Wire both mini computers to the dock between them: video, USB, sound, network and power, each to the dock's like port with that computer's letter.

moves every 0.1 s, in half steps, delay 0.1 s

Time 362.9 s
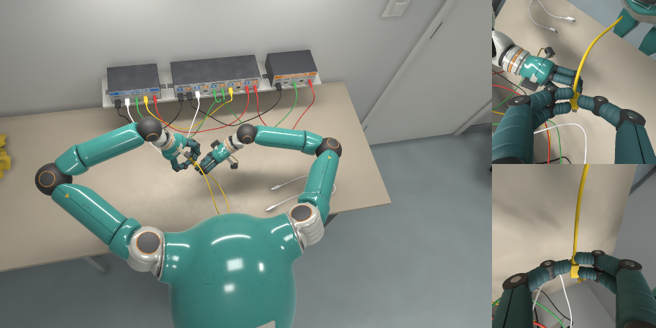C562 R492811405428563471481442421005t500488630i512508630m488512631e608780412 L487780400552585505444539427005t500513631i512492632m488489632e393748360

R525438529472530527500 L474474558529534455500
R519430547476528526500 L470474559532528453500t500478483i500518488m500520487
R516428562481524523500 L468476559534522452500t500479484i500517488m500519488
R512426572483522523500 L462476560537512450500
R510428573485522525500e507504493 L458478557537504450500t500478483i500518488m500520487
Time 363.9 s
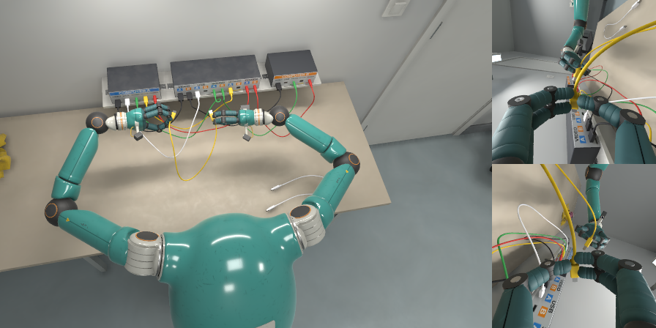C562 R504771438400506495495404471005t500488630i512508630m488512631e624787401 L465764432595504530499600492005t500513631i512492632m488489632e389792346

R543452558460514518500e506514491 L443478527518452481500t500478483i500518488m500520487
R534466542467512512500e505508493 L458482518513462488500t500479484i500517488m500519488
R523478527478508506500e505504495 L473488511509474496500
R511490515489504502500e502502498 L489494506504488499500
Re500502500 L498498502
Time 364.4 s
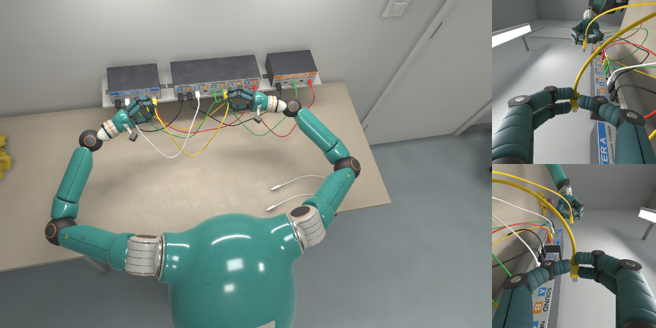C562 R513761450400495505505400499005t500488630i512508630m488512631e625788400 L453759438580486559511599508005t500513631i512492632m488489632e388796337

hold
hold
hold
hold
hold
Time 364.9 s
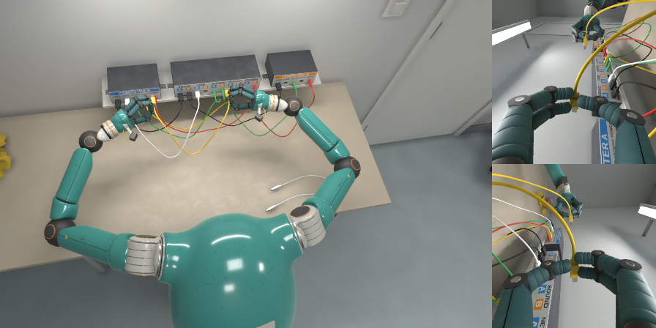C562 R513761451400494506506400501005t500488630i512508630m488512631e625788400 L453758439579486559512599508005t500513631i512492632m488489632e387796337

hold
hold
hold
hold
hold
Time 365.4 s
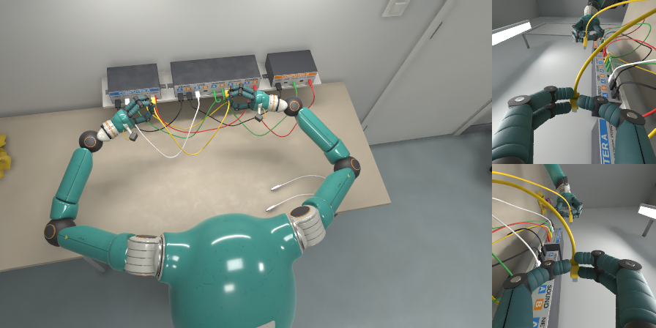C562 R513761451400495506506400501005t500488630i512508630m488512631e625788400 L453759439579486559512599508005t500513631i512492632m488489632e387796337

hold
hold
hold
hold
hold
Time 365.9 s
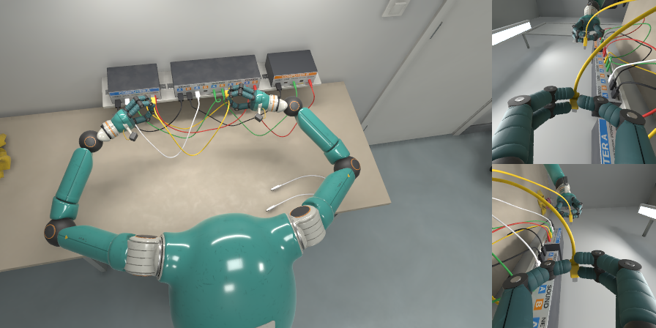C562 R513761451400495506506400501005t500488630i512508630m488512631e625788400 L453759439579486559512599508005t500513631i512492632m488489632e387796337

hold
hold
B500498500
B499494500
B499490500
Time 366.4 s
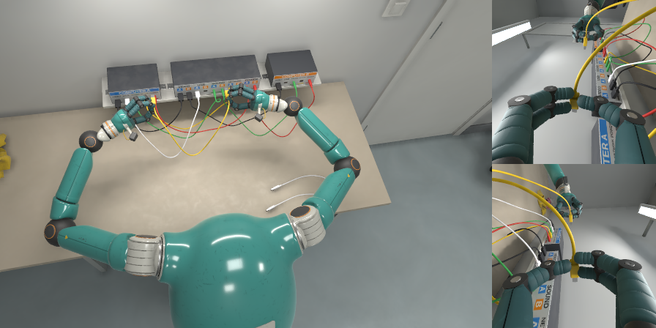C562 R513761451400495506505400501005t500488630i512508630m488512631e626788400 L453759439579486559512599508005t500513631i512492632m488489632e389796337

B498486501
B498482501
B497479501
B497476500
B496473501
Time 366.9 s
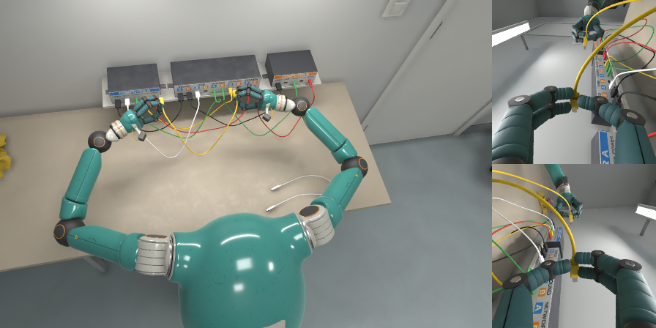C562 R522761451400495506506400501005t500488630i512508630m488512631e636788401 L462759439579486560512599508005t500513631i512492632m488489632e399796338

B496470501
B496468501
B496466501
B495465501
L500500500 B495463501
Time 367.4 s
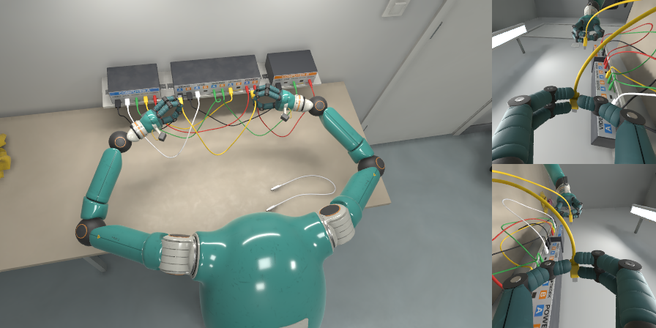C562 R537761452400495505506400501005t500488630i512508630m488512631e649788403 L477759440579486560512599508005t500513631i512492632m488489632e413796338

B495462501
B495462501
B495463501
B495463502
B495463502
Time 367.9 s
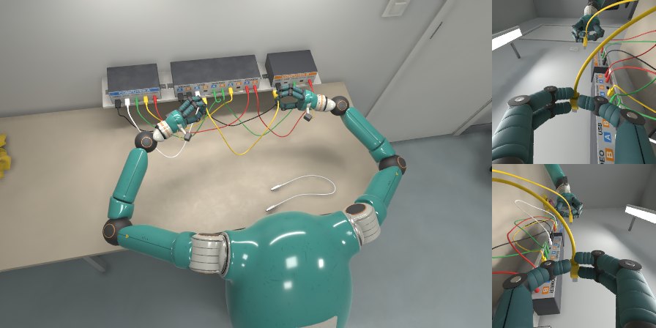C562 R558761454400495505506400501005t500488630i512508630m488512631e670788404 L498759441579486560512599508005t500513631i512492632m488489632e433796339

B495464501
B496466501
B496468501
B496471501
B496473501
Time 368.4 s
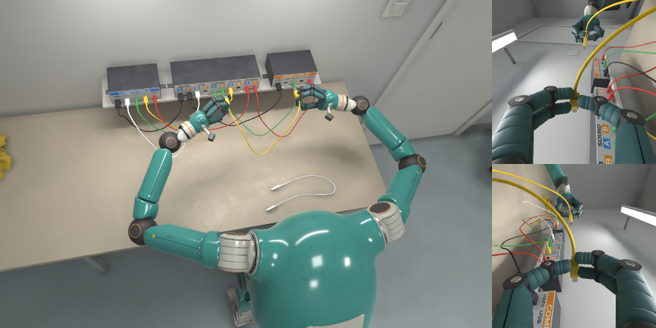C562 R576761455400494504506400501005t500488630i512508630m488512631e689788407 L516759442578486561512599508005t500513631i512492632m488489632e453796340

B497476501
B497479500
B498483500
B498486500
B499490500
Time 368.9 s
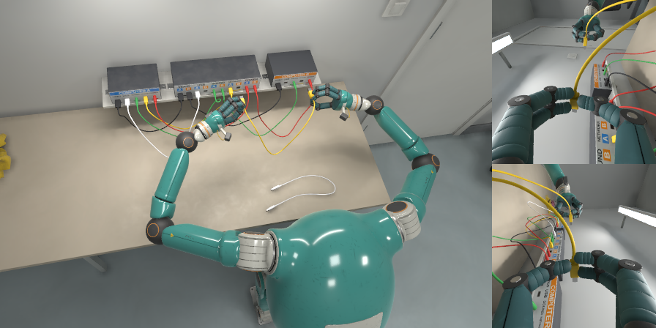C562 R589761456400494504506400501005t500488630i512508630m488512631e701788408 L529759443578486561512599508005t500513631i512492632m488489632e465796341

B499494500
hold
hold
hold
hold
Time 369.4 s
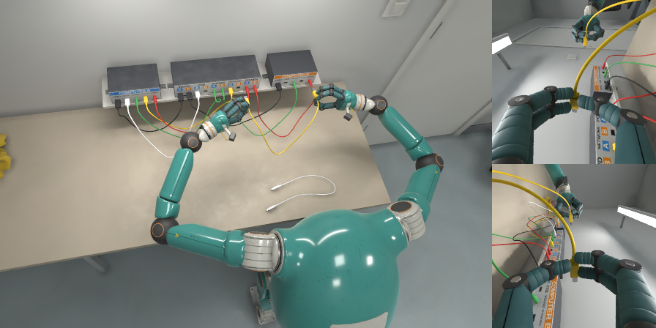C562 R592761456400495504505400501005t500488630i512508630m488512631e704788408 L532759443578486561512599508005t500513631i512492632m488489632e468796341

hold
Le496490499
Le489474494
Le485464493
Le485462493
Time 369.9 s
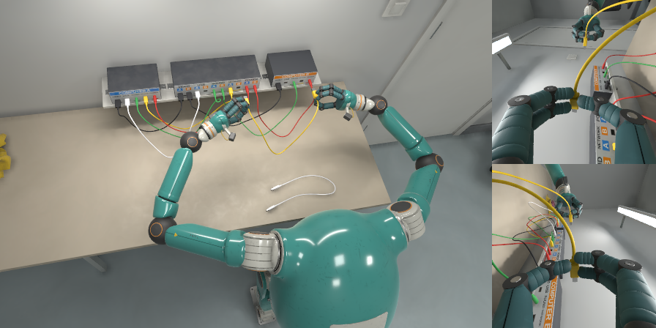C562 R592761456400495504506400501005t500488630i512508630m488512631e704788408 L532759443578486561512599508005t500513631i512492632m488489632e466792340

Le487464493
Le489466494
hold
hold
hold
